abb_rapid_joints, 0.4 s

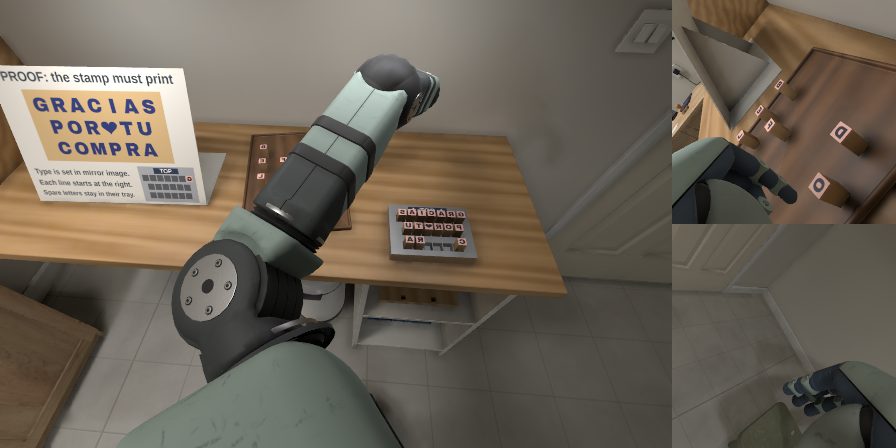R joints 170 65 38 136 82 1 -10, 398 -339 203, 0 0 -100, 94 -35 0, 81, tips 13 -10 103, 18 89 104, 3 90 105, -11 90 102. L joints 112 22 -15 54 66 -64 66, 422 556 79, 0 0 -100, 88 -47 0, 12, tips 12 -22 105, 13 -56 105, 6 -36 63, -9 -33 55. Torso joints 717. Base. Head 58 54. Camera 93 62 580, 31 49 -81, 85 -53 0
T_ROB_R: MoveAbsJ [169.9,65.5,38.2,136.0,81.8,0.9,-10.5], vmax, fine, tool0;
T_ROB_R: g_MoveTo 80.6;
T_ROB_R: Set_thumb [12.5,-10.3,103.3];
T_ROB_R: Set_index [17.7,89.0,104.3];
T_ROB_R: Set_middle [3.3,89.6,105.3];
T_ROB_R: Set_ring [-10.5,89.9,102.2];
T_ROB_L: MoveAbsJ [112.2,22.4,-14.7,54.5,66.3,-63.7,65.8], vmax, fine, tool0;
T_ROB_L: g_MoveTo 11.8;
T_ROB_L: Set_thumb [12.4,-22.0,104.6];
T_ROB_L: Set_index [12.8,-56.4,105.1];
T_ROB_L: Set_middle [5.6,-36.5,62.6];
T_ROB_L: Set_ring [-8.5,-33.5,55.4];
Set_torso [717.3];
Set_base [0.0,0.0,0.0];
Set_head [58.0,54.4];

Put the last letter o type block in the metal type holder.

T_ROB_R: MoveAbsJ [169.9,65.5,38.2,136.1,81.9,0.9,-10.5], vmax, fine, tool0;
T_ROB_L: MoveAbsJ [103.1,24.1,-22.1,42.3,61.8,-76.3,68.7], vmax, fine, tool0;
T_ROB_L: g_MoveTo 12.2;
T_ROB_L: Set_thumb [12.6,-21.8,104.6];
T_ROB_L: Set_index [12.8,-56.0,105.1];
T_ROB_L: Set_middle [5.5,-36.5,62.7];
T_ROB_L: Set_ring [-8.5,-33.5,55.5];
Set_base [0.1,0.1,0.0];
Set_head [57.9,54.4];
